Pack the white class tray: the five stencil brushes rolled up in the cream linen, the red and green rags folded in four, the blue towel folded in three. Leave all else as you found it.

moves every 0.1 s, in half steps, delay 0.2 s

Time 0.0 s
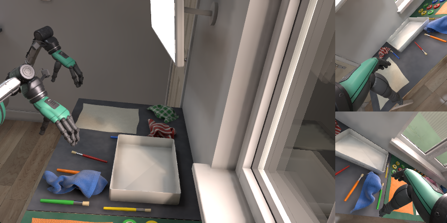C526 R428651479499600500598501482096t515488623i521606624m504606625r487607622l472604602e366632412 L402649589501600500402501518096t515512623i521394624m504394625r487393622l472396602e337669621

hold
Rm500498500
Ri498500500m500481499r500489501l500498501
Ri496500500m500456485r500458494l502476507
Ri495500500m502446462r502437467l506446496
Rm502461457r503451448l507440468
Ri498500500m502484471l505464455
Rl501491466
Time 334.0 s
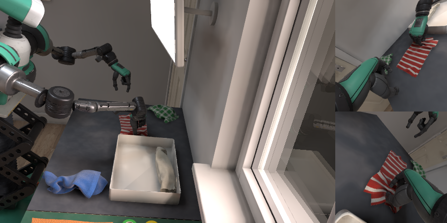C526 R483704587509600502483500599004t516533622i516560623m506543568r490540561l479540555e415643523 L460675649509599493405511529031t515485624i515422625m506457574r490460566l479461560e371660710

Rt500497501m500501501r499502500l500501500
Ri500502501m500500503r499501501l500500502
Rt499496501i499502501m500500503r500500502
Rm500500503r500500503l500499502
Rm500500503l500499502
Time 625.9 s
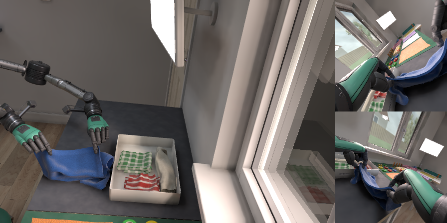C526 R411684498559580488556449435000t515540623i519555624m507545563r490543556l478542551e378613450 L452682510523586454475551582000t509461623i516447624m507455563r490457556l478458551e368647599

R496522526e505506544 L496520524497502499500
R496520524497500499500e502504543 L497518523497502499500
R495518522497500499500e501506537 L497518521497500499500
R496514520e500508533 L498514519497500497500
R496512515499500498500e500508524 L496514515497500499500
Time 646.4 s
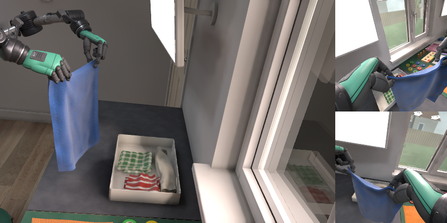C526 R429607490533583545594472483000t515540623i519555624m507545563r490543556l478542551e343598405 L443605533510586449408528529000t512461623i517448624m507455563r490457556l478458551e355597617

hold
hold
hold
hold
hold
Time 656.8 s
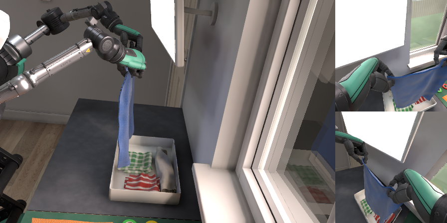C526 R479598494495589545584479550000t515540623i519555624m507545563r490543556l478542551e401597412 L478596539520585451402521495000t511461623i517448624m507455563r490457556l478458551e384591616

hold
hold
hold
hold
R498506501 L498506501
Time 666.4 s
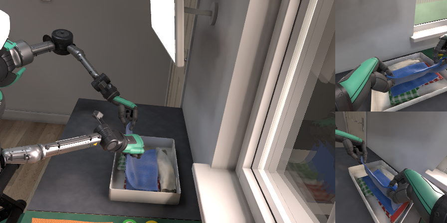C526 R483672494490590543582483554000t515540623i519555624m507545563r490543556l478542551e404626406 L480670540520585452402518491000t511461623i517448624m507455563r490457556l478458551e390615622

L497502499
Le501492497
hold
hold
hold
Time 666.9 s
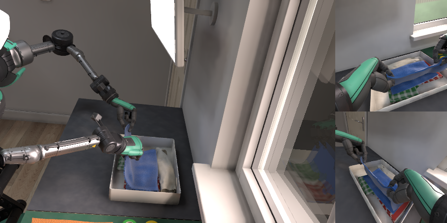C526 R483673494491590543582483554000t515540623i519555624m507545563r490543556l478542551e403625406 L479671540520585451402518491000t511461623i517448624m507455563r490457556l478458551e390616622

hold
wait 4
R499504498500498500500 L498502501
R497508499498496501500 L498508501499500503500
R498510501498494501500 L498512501
R500512500498494501500 L498512501500500504500
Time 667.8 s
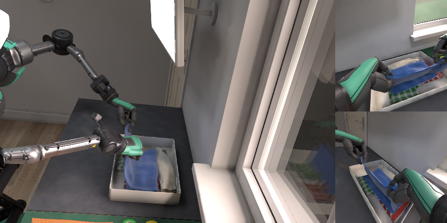C526 R483673494490590543582483554000t515540623i519555624m507545563r490543556l478542551e403625406 L479672540520585451402518491000t511461623i517448624m507455563r490457556l478458551e390615622

R500514500497494503500 L498512501
R500514500497492503500 L500514500500500504500
R503514501497492503500 L503516501500498504500
R506516499495494504500 L507516501501498506500
R511518499491496504500 L511516499503500507500
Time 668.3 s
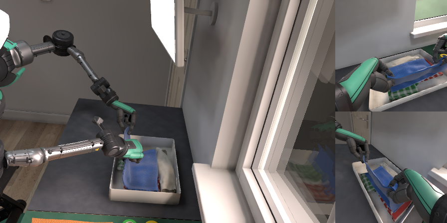C526 R482677494486590540579486560000t515540623i519555624m507545563r490543556l478542551e405628408 L479675540516586451401514491000t511461623i517448624m507455563r490457556l478458551e391616622

R514518502490494502500 L515516500503500507500
R519516502490494502500 L518516501503500507500
R519516502490496502500 L519516502504500509500
R519514502490496502500 L519512502503500507500
R519512502492494502500 L521512502503498507500e519490478
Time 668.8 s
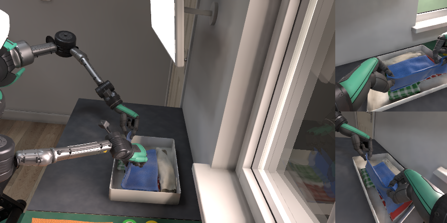C526 R485682494481592533576493565000t515540623i519555624m507545563r490543556l478542551e409629414 L482680540511587453401508491000t511461623i517448624m507455563r490457556l478458551e395616618

R521510502491494500500 L521512502503498507500
R522512501491494500500 L523508503502500505500
R524510500492496502500 L525508502502500505500
R522510501492496502500 L525508502504500505500
R521510502493496499500 L523508503504500505500
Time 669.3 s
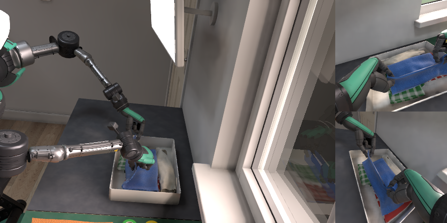C526 R491685495478595524572499569000t515540623i519555623m507545563r490543556l478542551e414630422 L488684540505589455400501491000t511461623i517448624m507455563r490457556l478458551e400614612

R521510502494498501500 L521508502502500505500
R521508502494500501500 L521508502502500505500
R518508501494500501500 L521506502504500505500e514500478
R518508501494500501500 L519506502504500505500
R518508501494500501500 L518506501504500505500
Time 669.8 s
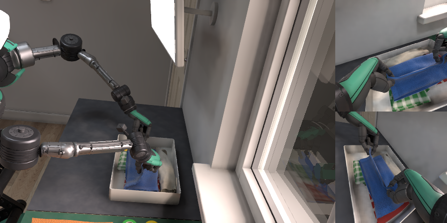C526 R497688495477596518570504571000t515540623i519555623m507545563r490543556l478542551e418632431 L494686540500591458400496491000t511461623i517448624m507455563r490457556l478458551e404616607

R515510500493500503500 L516508501504500505500
R515508500495500502500 L516506501504500505500
R513506500496500500500 L512506503
R511506499496500500500 L510504502502500504500
L505502502
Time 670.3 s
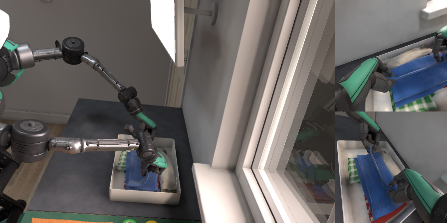C526 R501691495475596513570509571000t515540623i519555623m507545563r490543556l478542551e420633442 L498689540495592461401491491000t512461623i517448624m507455563r490457556l478458551e408618601

hold
hold
L498498501
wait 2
R502498499501502497500 L501498502501500497500t505485495i502513495m500500502r499501502l500501501
R504498500503504497500t503518493 L505498502502500495500t504496499i500501499m500500504r500501504l501502505
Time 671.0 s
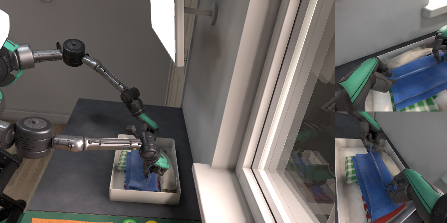C526 R503691495475596511570510571000t515540623i519555623m507545563r490543556l478542551e421633446 L500689540494592462401489491000t512461623i517448624m507455563r490457556l478458551e409619600

R505496502505508496500t502512496i500489496m500500502r500499502l500499501 L505498502501500493500t504504501i499493501m500501506r500503507l500501506
R506496504506510495500t501500500i498500500m500498507r500499503l501499503 L507498501500500491500i499493501m500501508r500502507l501502507
R507496501506510493500t501492501i497507501m500499507r500498508l501497506 L507498501500502491500t503507501i499490501r500501505
R508496503506510493500t501492502i497507502m499500506r500498507l501498507 L509496500500502491500t500504501i499495501m500501504
R509496500507510492500t501489501i498510501m499501504 L509498500500500491500t499506500i499494500r500500502l500500501
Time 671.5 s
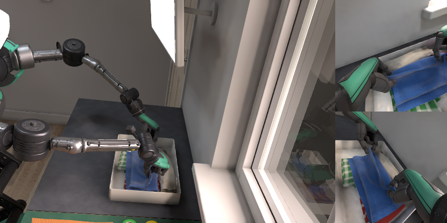C526 R504691496478596516574506567000t514540623i518555624m507544566r490542558l478541552e420633442 L501689541498593462401494491000t515464624i516443625m507456570r490460563l478460557e409619600

R509496500507512490500t500495500i499504500m500500502r500500502e496494473 L511498499499500489500t500502500i500498500r500500501
R511496499507514490500t500494500i500505500m500500502r500500502e495492476 L512498501501500488500t500505500i500495500e503492497
R513496500507514490500t500498500i500502500m500500502 L513496500501500488500t500502500i500498500
R514494498507514490500t500495500i500505500 L513492499501500488500t500506500i500495500
R513496499507514490500t500498500i500502500 L513496500501500488500t500502500i500499500
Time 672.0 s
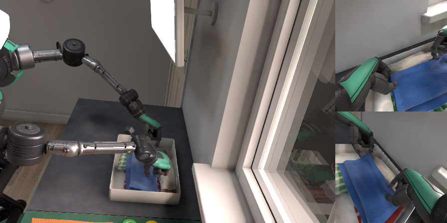C526 R507691496488597523581497559011t515529624i515565625m506544573r490540565l479539559e419632436 L505689541506593463400503492010t515471624i515435626m507457574r490460566l479461560e409618600

R514494498507514490500t500495500i500505500 L516494501499500489500t500505500i500495500
R517494499505514491500t500497500i500503500 L516496501500500491500t500502500i500498500
R517492499503514492500t500496500i499504500 L516494501500500491500t500504500i499496500
R516492497504512494500 L515494500501500493500t500502500i499498500
R514494496504510494500t500497500i500503500 L513494500501500493500t500504500i500496500
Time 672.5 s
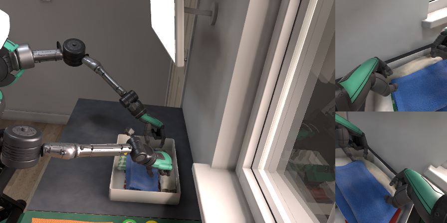C526 R512690496499596529587487547019t515523624i516571625m506544574r490540566l479539559e418632432 L509688541515592464401513492018t515477624i515430626m507457574r490460566l479461560e409618599

R512496497504510494500 L512494501501500493500
Ri500501500 L507496501t500502500
L502498499
hold
hold
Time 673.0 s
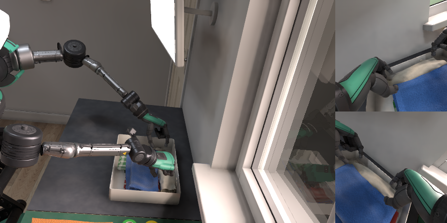C526 R516688495507595531590481538025t515520624i515574625m506544574r490540566l479539559e418631432 L513686541521591464402519492024t515481624i515425626m507457574r490460566l479461560e410619598

R496482500t500497500i500502500 L495484502t501502500i500498500
R490466502500502500500i500503500 L492468506
R484454503t500496500i500504500e494456481 L488456508t500505500i500496500e488470517
R480452505500504500500e494454481 L484454509t500502500i500498500e486468517
R480452505t500495500i500504500e491460480 L483454510t500505500i500495500e482474519
R478456505500502500500t500498500i500502500 L481458511t500502500i500498500e481474522
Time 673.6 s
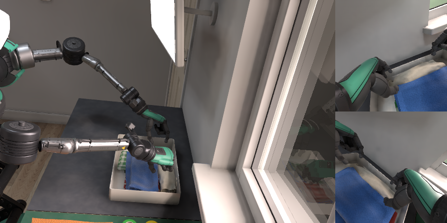C526 R514683496507595531591481537029t515516624i515577625m506544574r490540566l479539559e417626429 L511681542521591464402519492028t515483624i515423626m507457574r490460566l479461560e408616600

R471462504500504500500t501494500i500506500 L475464512t500506500i500494500
R463466506500504500500t501498500i500502500 L470468516500502500500t500502500i500498500
R454468506500504500500t500494500i500506500 L461470520501504502500t500507500i500494500
R445468505499504503500t500498500i500502500 L451470522501506502500t500503500i500498500
R439470506499504503500t500493500i500507500e474458472 L443472524503508501500t500507500i500493500
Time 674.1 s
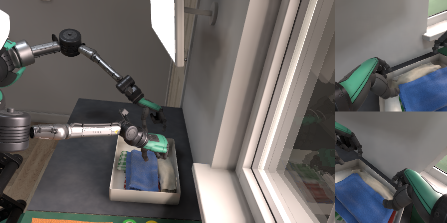C526 R507672496509595531592480533038t515511624i515583625m506544574r490540566l479539559e414615423 L505670546521591464402520493037t515489624i515417626m507457574r490460566l479461560e403609607

R434474506501506502500t500498500i500502500e471458471 L441474525503510503500t500503500i500497500
R433476507501506502500t500493500i500506500e471468474 L437478526503510503500t500507500i500493500
R433480507499506503500t500497500i500502500e471478471 L436480525503510503500t500504500i500497500
R432486505t500493500i500507500e475486474 L437486522503508503500t500507500i500494500
R436486505499504503500t500498500i500503500e476488476 L439486521503508503500t500504500
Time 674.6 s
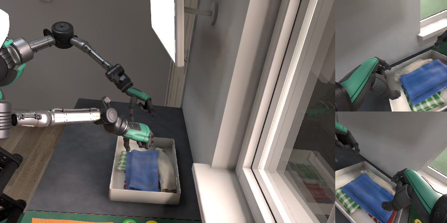C526 R491664498510595530594481528048t515504624i515590625m506544574r490540566l479539559e406604415 L490663552518592465402519500048t515497625i515409626m507457574r490460566l479461560e391605619

R437488507499504503500t500494500i500506500e478486481 L441488520503508503500t500505500i500495500
R433492508499504503500t500497500i500503500e478488481 L438492519503508503500t500504500i500496500
R433492507499504503500t500495500i500504500 L438492517503506503500e451524531
R433494507500504504500 L438494517503506503500t500503499i500497499e451538531
R432494509t500496500i500503500 L438496517505506502500
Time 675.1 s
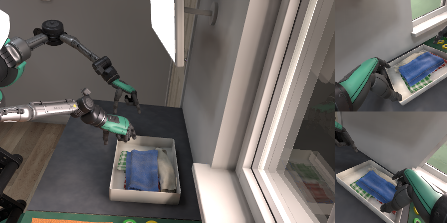C526 R473661499510595529596482524060t515496624i515598625m506544574r490540566l479539559e400601409 L473660558514593467402517507061t515505625i515401626m507457574r490460566l479461560e377608629

R432496509499504503500 L438496517505506502500t500504499i500496499
R435496508499504503500t500497499i500503499 L440494514503506503500
R442496507499502503500i500504499 L446496511503506503500t500501500i500497499
R450498505499502503500t500497499i500505498 L454496510503506503500t500502500i500497499
R460498505e492492497 L463496510
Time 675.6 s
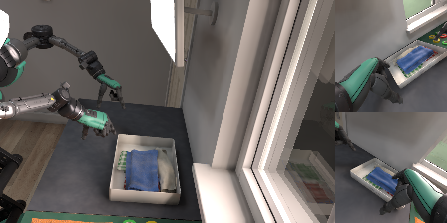C526 R455660501510595528597484520066t515491624i515601625m506544574r490540566l479539559e395600404 L456658563511595470402516513068t515510623i515398625m507457574r490460566l479461560e362616636

R477498504501502502500e495488502 L478498505501502502500
Re498494501 L492500502
hold
hold
hold
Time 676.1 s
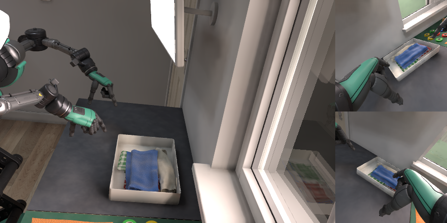C526 R446659502509596528597486518072t515488623i515606623m506544574r490540566l479539559e393599403 L448658565510595472402515516071t515512623i515395624m507457574r490460566l479461560e355621638

R498498501
hold
hold
hold
hold
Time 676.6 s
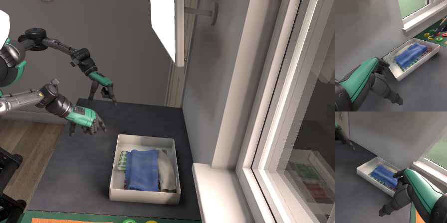C526 R446659502509596528597486518072t515488623i515606623m506544574r490540566l479539559e393599403 L448658565509596472402514516071t515512623i515395624m507457574r490460566l479461560e355621638

hold
hold
hold
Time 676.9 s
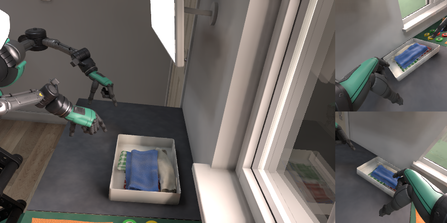C526 R446659502509596528597486518072t515488623i515606623m506544574r490540566l479539559e393599403 L448658565509596472402514516071t515512623i515395624m507457574r490460566l479461560e355621638

hold
hold
hold
hold
hold
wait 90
done
